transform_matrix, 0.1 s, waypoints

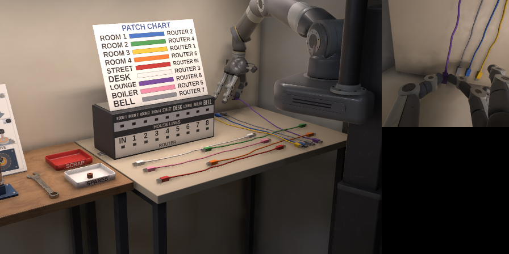R 681 -440 93, 8 -1 -100, 12 99 0, 8, tips 0 -18 176, 30 104 172, 0 14 177, -30 104 173. Base. Camera -509 1372 604, 60 -75 -29, -78 -62 0
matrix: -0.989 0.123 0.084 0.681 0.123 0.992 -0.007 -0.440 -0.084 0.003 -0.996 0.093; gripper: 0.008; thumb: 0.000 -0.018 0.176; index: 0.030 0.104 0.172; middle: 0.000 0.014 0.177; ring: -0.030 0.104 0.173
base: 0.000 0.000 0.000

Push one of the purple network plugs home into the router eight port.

matrix: -0.989 0.120 0.081 0.653 0.120 0.993 -0.003 -0.431 -0.080 0.007 -0.997 0.159; gripper: 0.000; thumb: 0.000 0.007 0.163; index: 0.030 0.099 0.175; middle: 0.000 -0.023 0.156; ring: -0.030 0.108 0.170
base: 0.001 0.000 0.000
